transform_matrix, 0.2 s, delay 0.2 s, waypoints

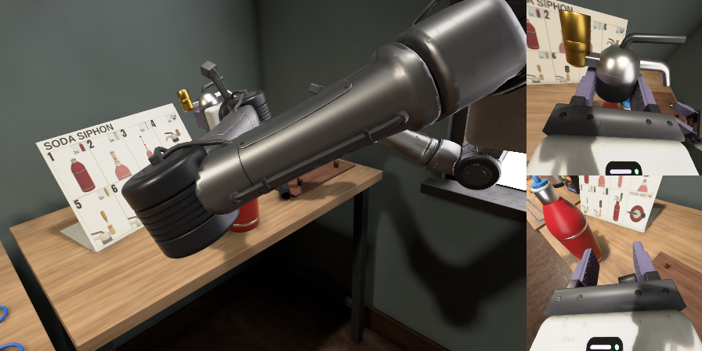R 576 -70 197, 72 65 -24, 67 -74 1, 54. L 607 167 308, 96 -22 -17, -20 -97 12, 52. Base. Camera -56 693 518, 64 -65 -40, -73 -67 -8
right matrix: 0.169 0.672 0.721 0.576 0.170 -0.740 0.651 -0.070 0.971 0.013 -0.239 0.197; gripper: 0.054
left matrix: 0.192 -0.203 0.960 0.607 0.083 -0.971 -0.222 0.167 0.978 0.123 -0.170 0.308; gripper: 0.052
base: 0.000 0.000 0.000

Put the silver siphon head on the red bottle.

right matrix: 0.168 0.672 0.721 0.576 0.170 -0.740 0.651 -0.070 0.971 0.013 -0.239 0.198
left matrix: -0.112 -0.201 0.973 0.602 0.035 -0.980 -0.198 0.128 0.993 0.012 0.116 0.304; gripper: 0.042
base: 0.000 0.000 -0.001
